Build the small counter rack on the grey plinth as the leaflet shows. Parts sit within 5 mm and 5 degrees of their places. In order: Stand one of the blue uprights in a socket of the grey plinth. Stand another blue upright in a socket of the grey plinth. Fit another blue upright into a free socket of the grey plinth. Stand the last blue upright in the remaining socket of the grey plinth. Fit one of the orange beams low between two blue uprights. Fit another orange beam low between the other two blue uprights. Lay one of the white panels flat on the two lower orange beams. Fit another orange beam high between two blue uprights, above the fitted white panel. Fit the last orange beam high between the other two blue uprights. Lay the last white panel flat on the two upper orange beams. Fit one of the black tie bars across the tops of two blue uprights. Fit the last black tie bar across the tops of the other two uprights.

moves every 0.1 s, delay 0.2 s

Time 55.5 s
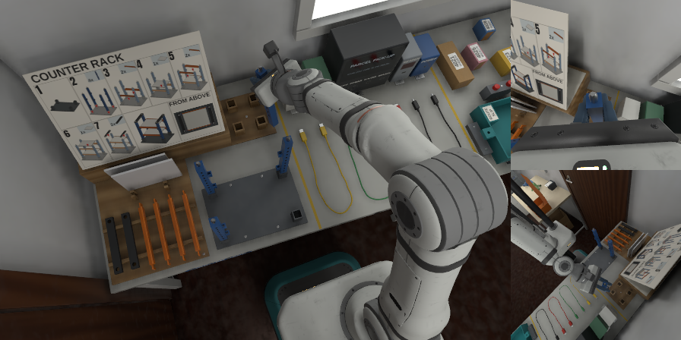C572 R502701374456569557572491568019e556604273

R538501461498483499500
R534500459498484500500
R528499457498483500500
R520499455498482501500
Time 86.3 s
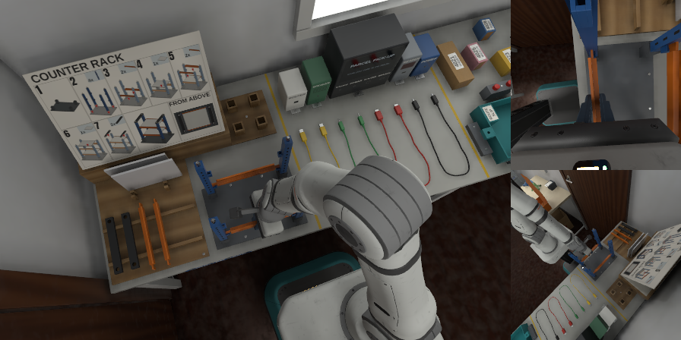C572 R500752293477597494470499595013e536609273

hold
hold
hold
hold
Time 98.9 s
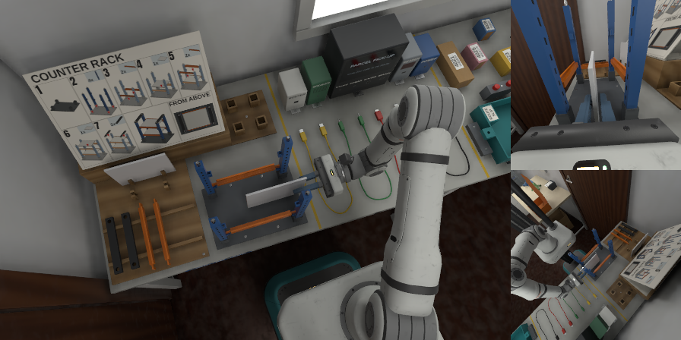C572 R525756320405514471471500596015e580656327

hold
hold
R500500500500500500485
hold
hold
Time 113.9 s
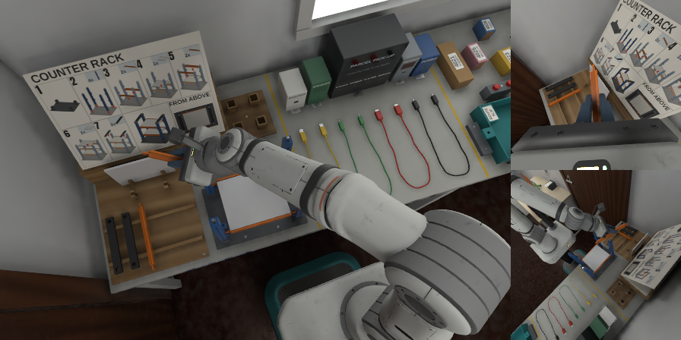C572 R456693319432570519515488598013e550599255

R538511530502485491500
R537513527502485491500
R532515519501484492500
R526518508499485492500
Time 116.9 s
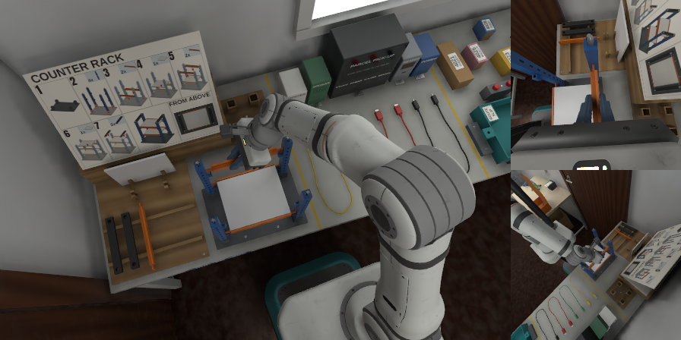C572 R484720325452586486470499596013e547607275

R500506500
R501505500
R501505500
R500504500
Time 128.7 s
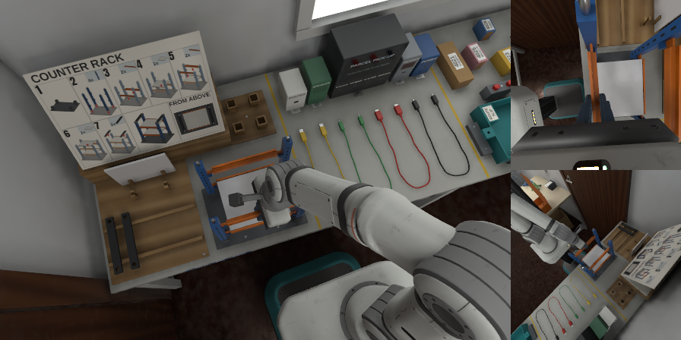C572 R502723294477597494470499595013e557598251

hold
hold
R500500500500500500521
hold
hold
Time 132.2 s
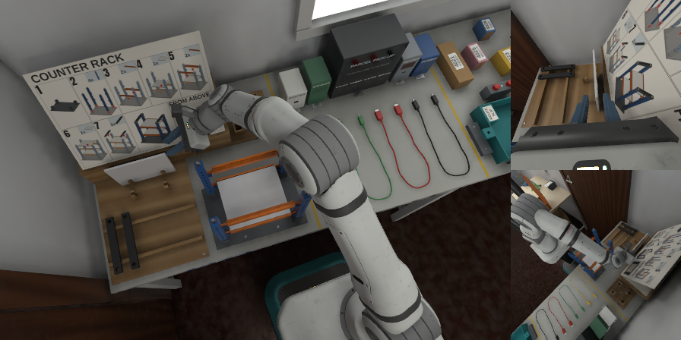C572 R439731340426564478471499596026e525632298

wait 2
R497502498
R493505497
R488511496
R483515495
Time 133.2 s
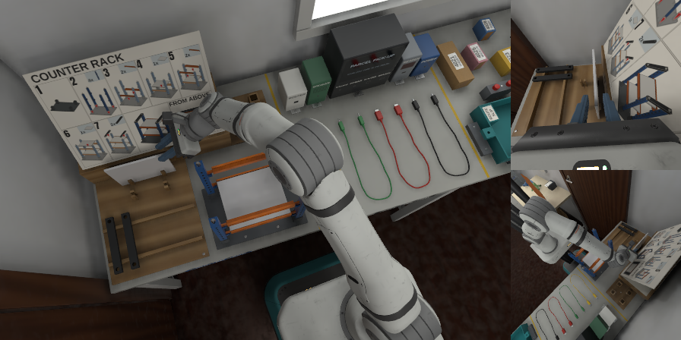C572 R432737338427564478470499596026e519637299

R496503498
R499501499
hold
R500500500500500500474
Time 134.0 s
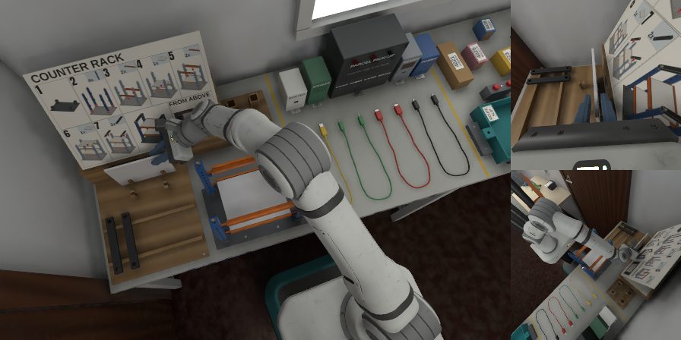C572 R427741336426564478471499596014e516641299

hold
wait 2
R500495500
R500489500
R500478500
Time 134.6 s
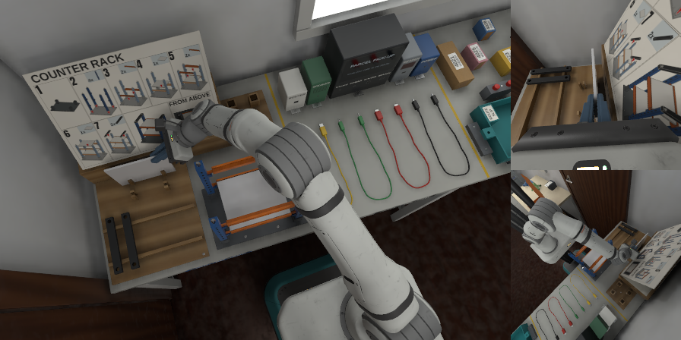C572 R427741336426564478471499596005e516641299

R501469499
R502462495500500501500
R504459490
R507457483
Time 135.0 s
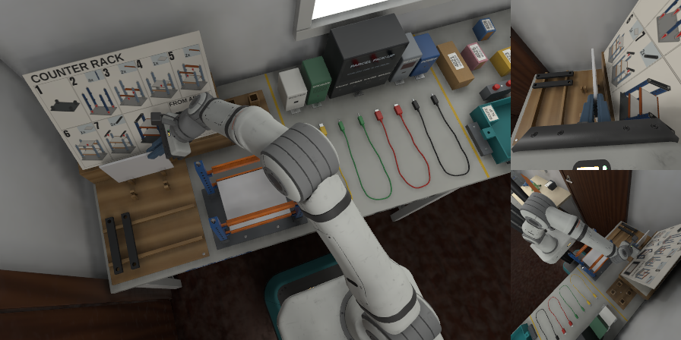C572 R428731336426564478471499596005e518636296

R511457476
R513458470
R514459467
R517462468
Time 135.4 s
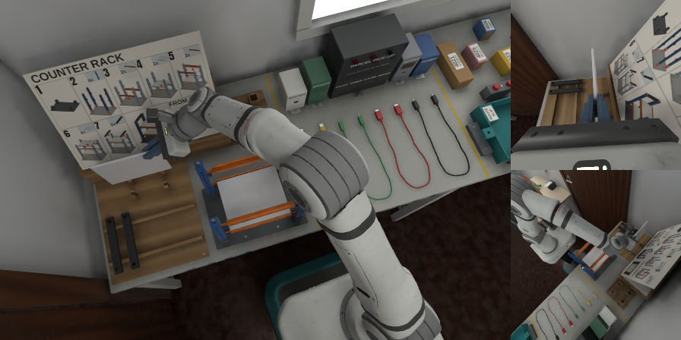C572 R431713328426564479472499596005e524623287

R522466470
R531474474
R539482478
R546489482
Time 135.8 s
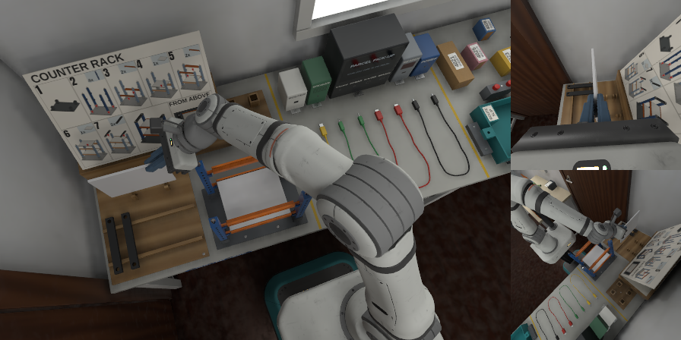C572 R440698314426564479472499596005e535610273

R550494484
R552498488
R552502493
R552506500
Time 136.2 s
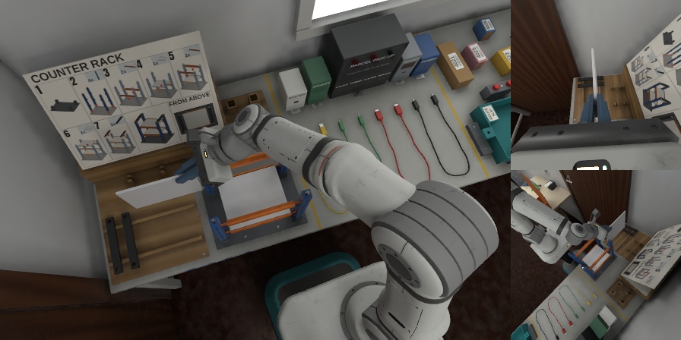C572 R460694307426564479472499596005e548602263

R551510507
R551513512
R551515514
R552515514
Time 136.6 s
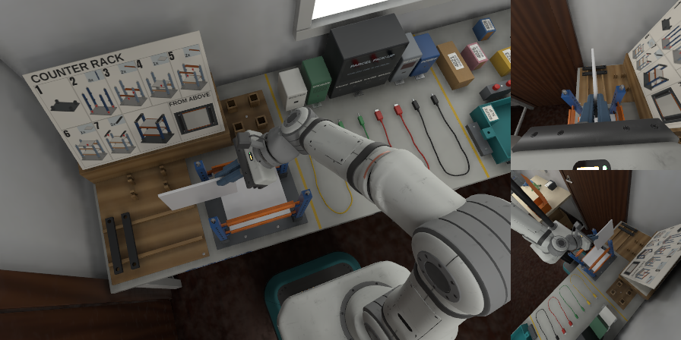C572 R482697308426564479471499596005e558599258

R552515514
R551516514499500499500
R549518514
R545519513
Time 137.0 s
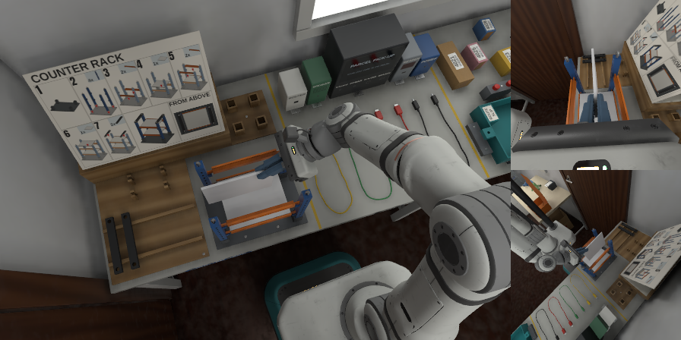C572 R504703313426564479471499596005e563600263

R539517510
R528513507
R517508504
R508504502
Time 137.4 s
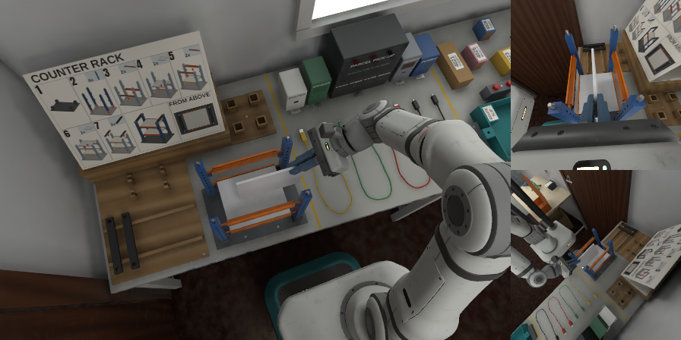C572 R522711318427564478472500596005e568602271

hold
hold
hold
R500501500
R500503501
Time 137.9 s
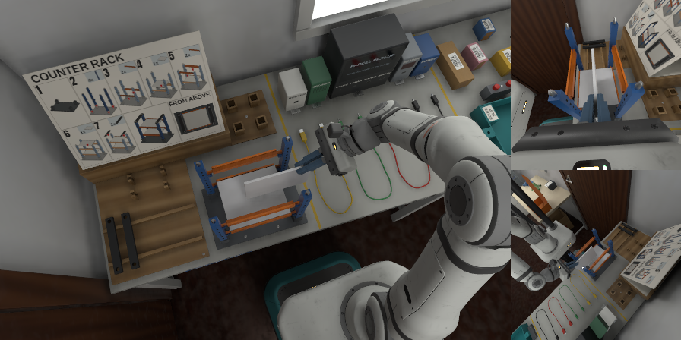C572 R525712319427565478471500596005e570603273

R500505501
R500505501
R500505500
R500505500
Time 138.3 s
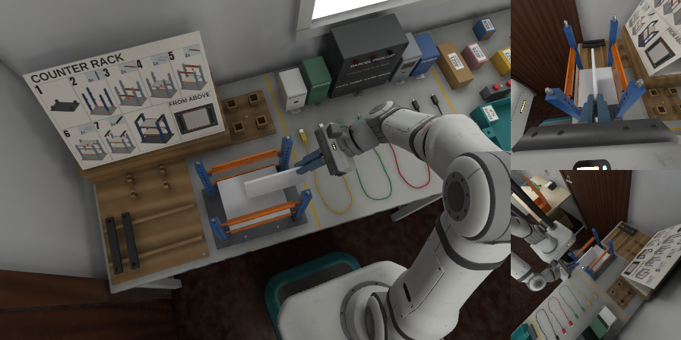C572 R525714319427565478471500596005e570603274

hold
R500501500
R500499500
hold
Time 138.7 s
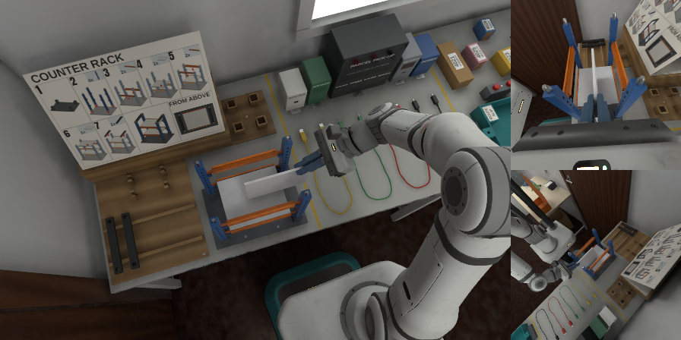C572 R525715320427564478471500596005e570604276

hold
hold
R500500500
hold
R500500500500500500510
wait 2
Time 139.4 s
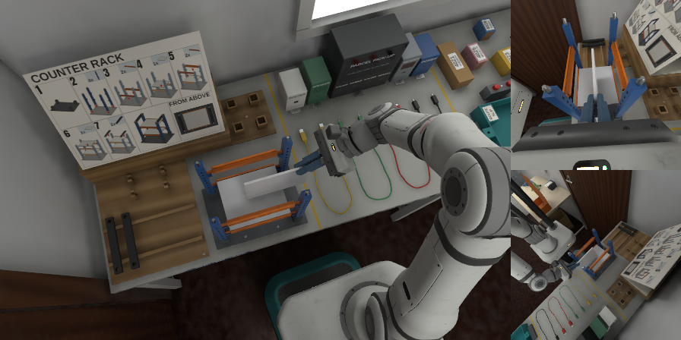C572 R525715320427565478471500596005e570604276

hold
hold
hold
hold
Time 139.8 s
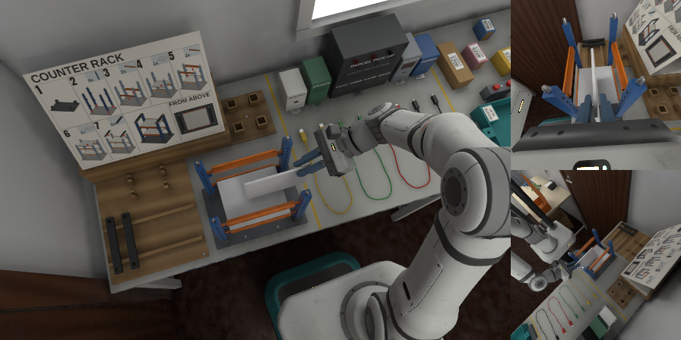C572 R525715320427565478471500596015e570604276

hold
hold
hold
R500502499500499503500
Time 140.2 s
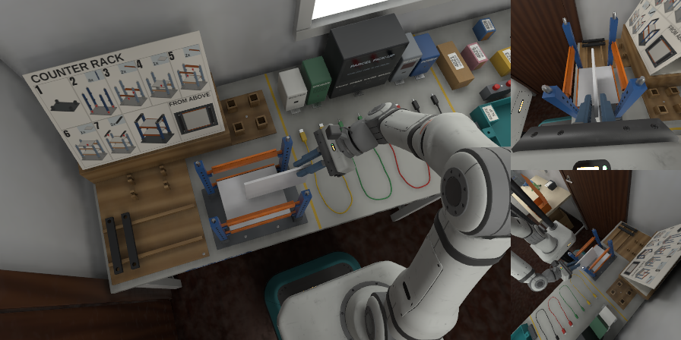C572 R525715320427565478471500596015e570604276

R500505499499499506500
R500509500497500510500
R499512500496500513500
R499515501495500516500
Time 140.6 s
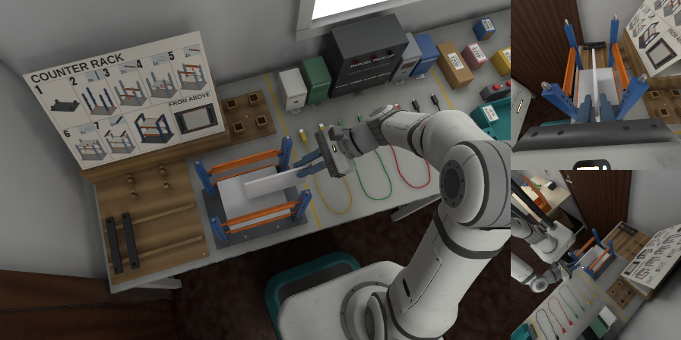C572 R525717319423560477471499596015e570605279

R500516501495500517500
R501516501495500517500
R500515500495500517500
R500514500495500517500
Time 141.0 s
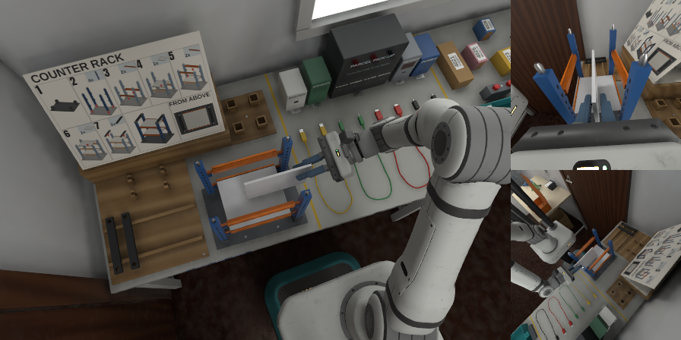C572 R524723320412539473470499596015e574615294

R501513500495500515500
R501510500496500511500
R501506499498500507500
R500503500
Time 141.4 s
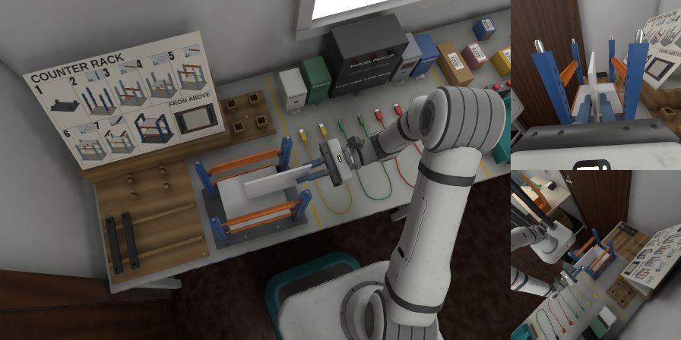C572 R525729320406516471470500595015e578630310

R500501500500500501500
hold
hold
R500500499500500500485
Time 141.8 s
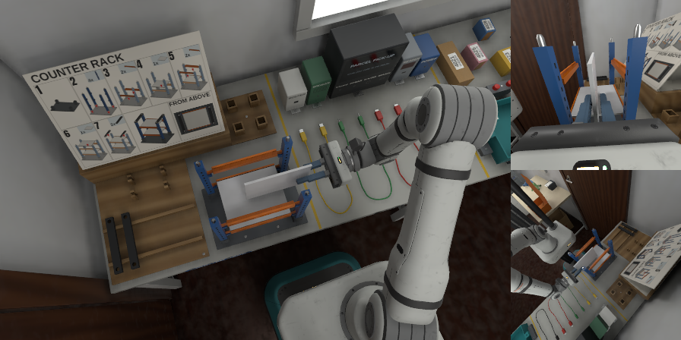C572 R525731320405511470470499595015e579635314

hold
R500500500
hold
hold
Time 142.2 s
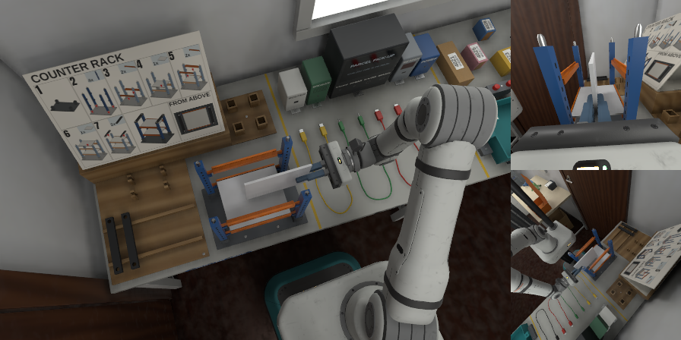C572 R525731320405511470470499595006e579635314

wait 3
R500496500
R499493499499500500500
R496487497496500499500
R492482497492500498500
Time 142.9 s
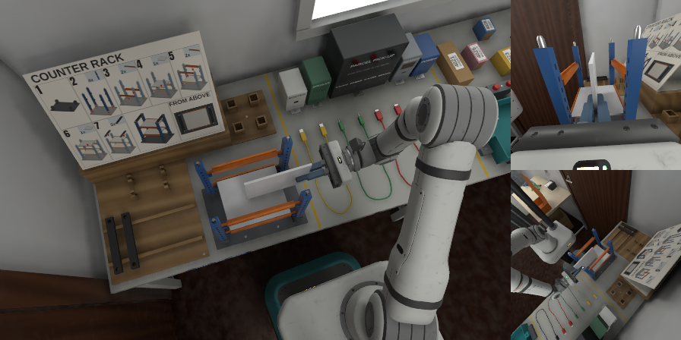C572 R525730320405511470470500595005e579634314

R488479496488500497500
R485478494484500496500
R483478494483500495500
R482478494483500495500
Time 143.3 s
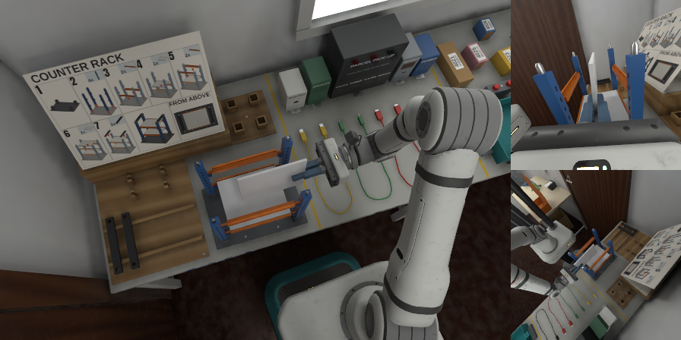C572 R521722318406511469471514595005e576629309

R482479494483500495500
R484480494482500495500
R487482496482500495500
R490486497482500496500
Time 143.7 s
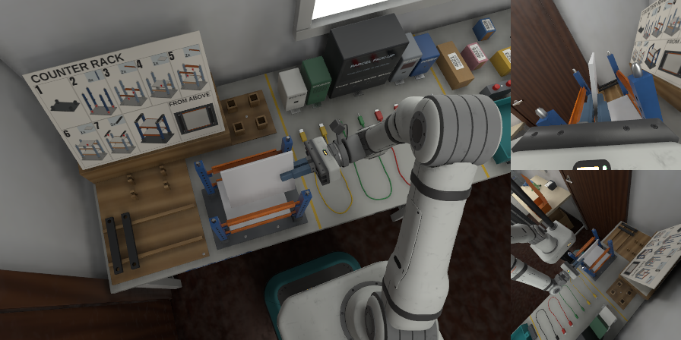C572 R513713315406511466473540588005e570622303

R494492498483500496500
R497497499483500495500
R500499499483500495500
R501500499482500495500
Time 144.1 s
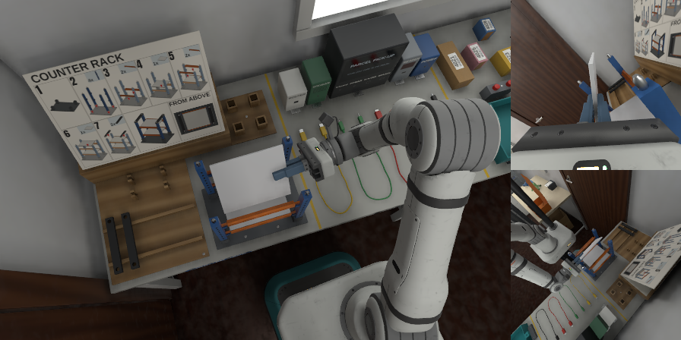C572 R509708314407508464477563574005e567619299

R500500500482500495500
R500500500483500495500
R500500499483500495500
R501501500482500495500
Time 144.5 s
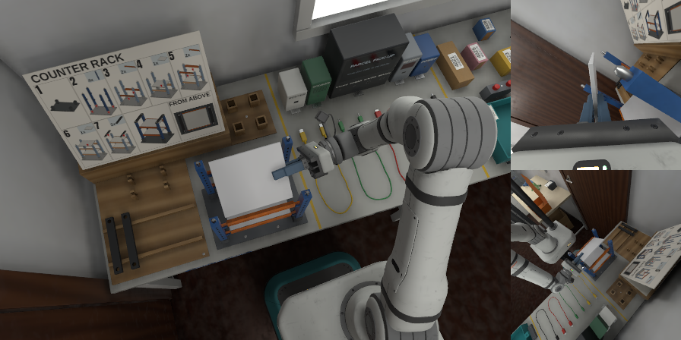C572 R509708314408506462483582555005e567620300

R500506500482500495500
R500510501483500495500
R500513501484500495500
R500513501485500496500
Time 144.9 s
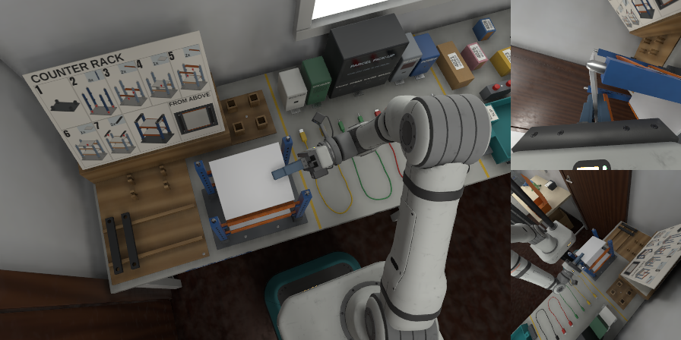C572 R509710314408504461490594531005e566622302

R499511500488500497500
R499507500493500498500
R500503500497500499500
hold
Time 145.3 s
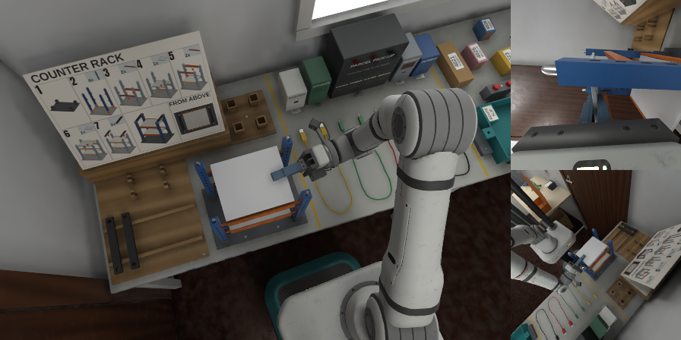C572 R509715314408501460496599512005e566627308

hold
R500499500500500500500
hold
hold
R500502500
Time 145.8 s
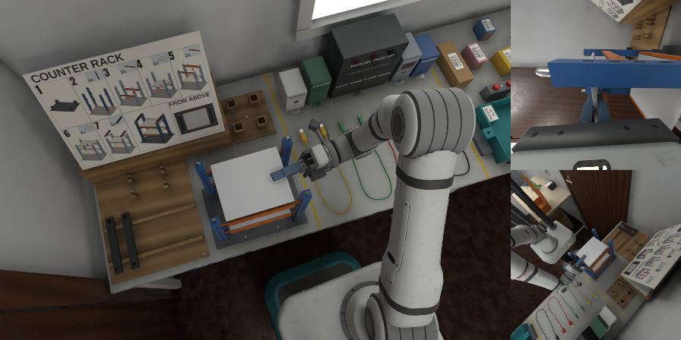C572 R509716314408501460497599510005e566627308

R500504501499500500500
R500505501498500500500
R501505500
R501505498499500500500
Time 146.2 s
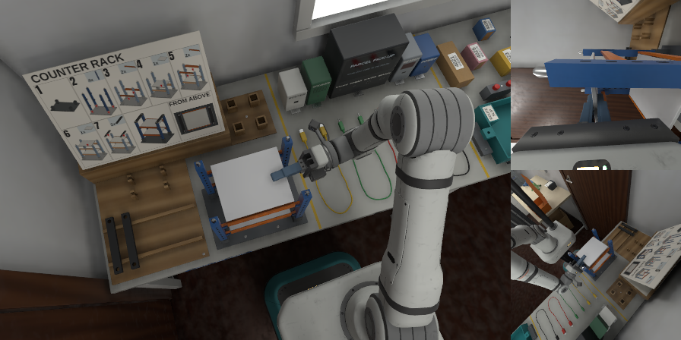C572 R509717315408502460497599510005e566628309

R501503497499500500500
R501501497498500500500
R500502498497500499500
R500503499496500499500
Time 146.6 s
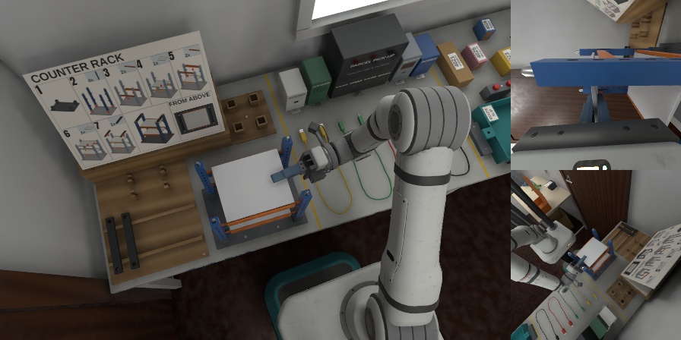C572 R509719314408501460498600508005e566630311

R500503500495500499500
R500503500496500499500
R500502501
R500502501499500500500
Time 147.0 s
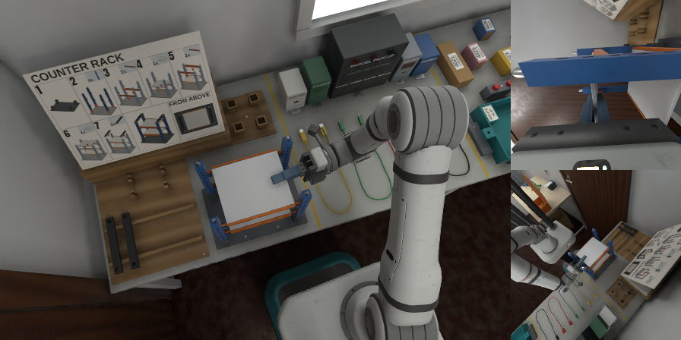C572 R509720314408500460499600502005e566631312

hold
hold
R500500500500500500521
hold
